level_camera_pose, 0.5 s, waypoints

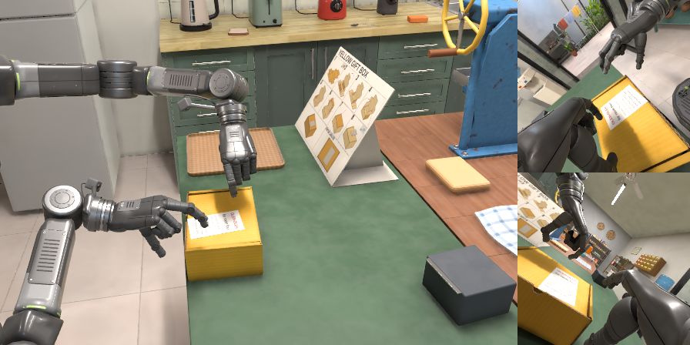R -170 572 774, 61 79 5, 79 -62 7, 96, tips 15 -10 124, 24 103 125, 6 103 125, -10 40 66, -21 40 59. L -76 558 937, 0 100 0, -14 0 99, 41, tips 15 -8 117, 15 -85 118, 6 -44 74, -10 -40 66, -22 -39 60. Base. Camera 688, -1 49 87, 100 3 0
R458643444561579505579438507096t500500500i500500500m500500500r500500500l500500500 L481640484500600500486500599041t500500500i500500500m500500500r500500500l500500500 B500500500

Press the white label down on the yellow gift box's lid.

R459635433561579505578438506096t500499500i500501500r500500499 L475634500500600500486500599042i499499501l500500499
